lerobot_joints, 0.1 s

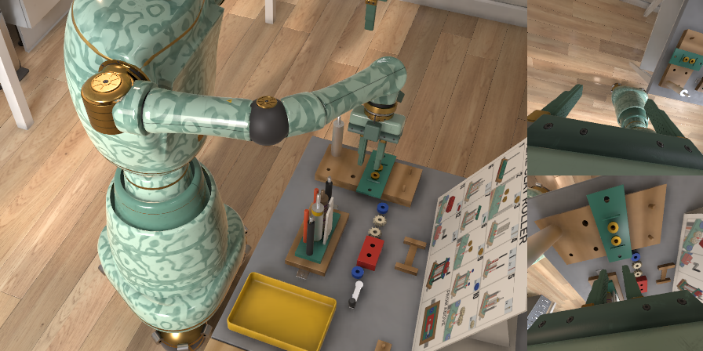R joints 105 -3 -99 57 -132 121 -71, 578 -19 103, 1 -28 -96, 100 -1 1, 26. L joints 137 54 -107 101 153 -121 86, 489 296 270, 0 0 -100, 0 -100 0, 110. Torso joints 240. Base. Camera 769 -1088 1280, -25 61 -75, 93 37 -2
{"right_j1.pos": 105.1, "right_j2.pos": -3.5, "right_j3.pos": -98.9, "right_j4.pos": 56.5, "right_j5.pos": -132.4, "right_j6.pos": 120.8, "right_j7.pos": -71.3, "right_grip.pos": 24, "left_j1.pos": 137.2, "left_j2.pos": 54.2, "left_j3.pos": -107.2, "left_j4.pos": 100.9, "left_j5.pos": 153.1, "left_j6.pos": -120.6, "left_j7.pos": 86.3, "left_grip.pos": 100, "t1.pos": 240.4, "forward.pos": 0.0, "left.pos": 0.0, "turn_left.pos": 0.0}

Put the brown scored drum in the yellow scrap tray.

{"right_j1.pos": 113.5, "right_j2.pos": -3.4, "right_j3.pos": -109.1, "right_j4.pos": 61.9, "right_j5.pos": -132.5, "right_j6.pos": 131.2, "right_j7.pos": -76.1, "right_grip.pos": 22, "left_j1.pos": 137.3, "left_j2.pos": 54.2, "left_j3.pos": -107.2, "left_j4.pos": 100.9, "left_j5.pos": 153.1, "left_j6.pos": -120.6, "left_j7.pos": 86.4, "left_grip.pos": 100, "t1.pos": 240.3, "forward.pos": -0.1, "left.pos": 0.1, "turn_left.pos": 0.0}
